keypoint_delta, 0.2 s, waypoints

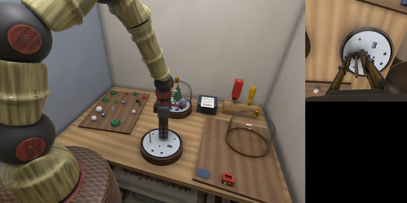R 35 597 642, 0 100 -1, -11 -1 -99, 32. Base. Camera 668, -2 54 84, 100 3 0

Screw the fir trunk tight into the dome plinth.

R499500500476500497527501504 B500500500
